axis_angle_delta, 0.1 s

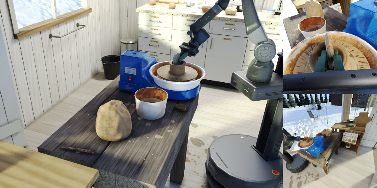R 536 -137 205, 80 37 -47, 42 -91 -1, 14. Base. Camera 1151 1326 801, -23 -85 -47, -97 25 1

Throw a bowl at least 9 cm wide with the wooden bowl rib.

position: 0.4 0.0 0.0; rotation: -0.25 -0.61 -0.75 0.7; gripper: 0.0
